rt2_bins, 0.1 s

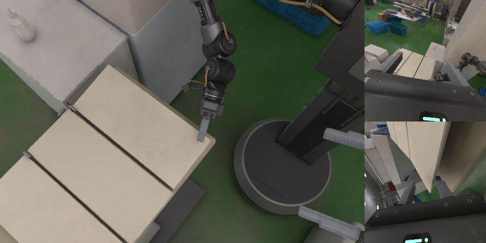R 382 -329 39, 79 30 -53, -45 -29 -84, 52. L 469 -81 558, 22 -93 -28, -97 -23 -1, 110. Camera 654 -171 999, -27 -23 -94, -63 78 -1

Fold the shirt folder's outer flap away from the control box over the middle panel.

0 134 129 142 122 126 124 135 128 128 128 128 128 128 0
